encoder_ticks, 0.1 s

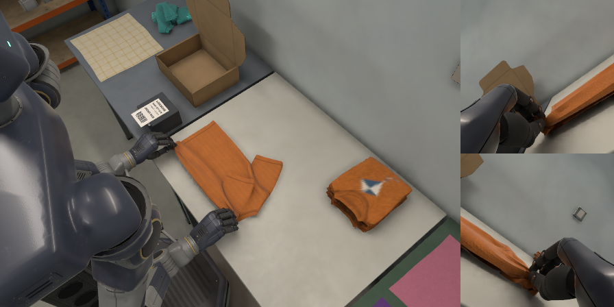R joints -34 -32 -14 78 -125 -61 138, 315 -113 27, 76 0 -65, 65 0 76, 0, tips 20 51 120, 23 61 127, 4 51 124, -12 49 122, -28 51 109. L joints -20 -41 6 80 21 48 -10, 314 224 29, 77 0 -64, -64 0 -77, 0, tips 18 -49 121, 22 -60 127, 4 -53 124, -12 -51 122, -28 -52 109. Torso joints 668. Base. Camera 126 -515 1046, 27 48 -83, 80 -60 -8
1665,1687,1893,2933,621,1358,3623,0,20,51,120,23,61,127,4,51,124,-12,49,122,-28,51,109,1817,1584,2113,2958,2290,2599,1937,0,18,-49,121,22,-60,127,4,-53,124,-12,-51,122,-28,-52,109,668,0,0,2048

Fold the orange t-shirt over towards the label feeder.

1665,1682,1885,2933,622,1348,3622,0,22,82,98,19,31,113,5,43,119,-12,50,122,-28,51,109,1819,1579,2110,2955,2289,2608,1938,0,22,-82,98,19,-32,113,5,-43,119,-12,-51,122,-28,-52,109,668,0,0,2048
